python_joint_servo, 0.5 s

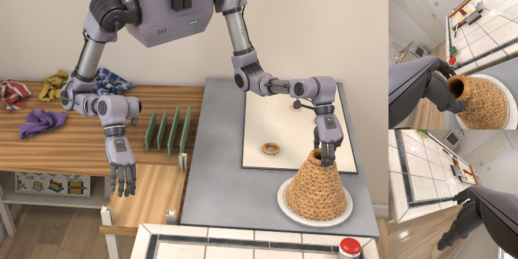R joints -20 22 135 -1 -79 9, 360 -379 252, 0 -29 -96, 100 0 0, 96, tips 15 -12 123, 26 105 124, 5 106 125, -16 106 122, -40 102 103. L joints 18 2 96 16 -79 -21, 567 242 211, 0 0 -100, -92 39 0, 69, tips 15 -3 124, 24 -86 125, 5 -88 125, -12 -43 56, -28 -40 51. Torso joints 717. Base. Camera 1445 -759 1253, -70 41 -59, 53 85 -3
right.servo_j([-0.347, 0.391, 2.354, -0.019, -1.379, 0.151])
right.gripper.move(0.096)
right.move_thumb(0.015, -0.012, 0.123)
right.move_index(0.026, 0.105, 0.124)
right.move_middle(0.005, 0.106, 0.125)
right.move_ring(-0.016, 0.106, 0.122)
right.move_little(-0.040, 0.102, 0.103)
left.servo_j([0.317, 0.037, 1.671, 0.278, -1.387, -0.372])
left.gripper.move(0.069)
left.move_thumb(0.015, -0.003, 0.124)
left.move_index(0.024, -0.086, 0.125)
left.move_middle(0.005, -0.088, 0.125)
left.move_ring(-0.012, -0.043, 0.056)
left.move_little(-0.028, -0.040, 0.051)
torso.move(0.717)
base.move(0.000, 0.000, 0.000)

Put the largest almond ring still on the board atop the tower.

left.servo_j([0.315, 0.036, 1.666, 0.278, -1.379, -0.375])
left.gripper.move(0.074)
left.move_thumb(0.016, 0.000, 0.124)
left.move_index(0.024, -0.089, 0.125)
left.move_middle(0.005, -0.091, 0.125)
left.move_little(-0.027, -0.040, 0.051)
